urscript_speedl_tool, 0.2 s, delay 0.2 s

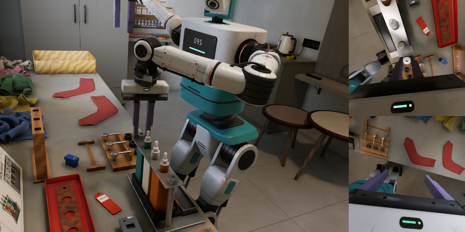R -197 168 1264, 0 100 0, -54 0 84, 128. L -58 416 799, -1 100 0, -96 -1 -27, 26. Base. Camera 1362, 4 40 92, 99 -10 0

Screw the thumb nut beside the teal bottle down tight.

speedl(in_tool([0.000, 0.000, 0.000, 0.00, 0.00, 0.00]), a=5) # right
rq_move(0) # right
speedl(in_tool([0.000, 0.000, 0.000, -0.01, -0.03, 2.11]), a=5) # left
rq_move(255) # left
set_base([0.000, 0.000, 0.00])
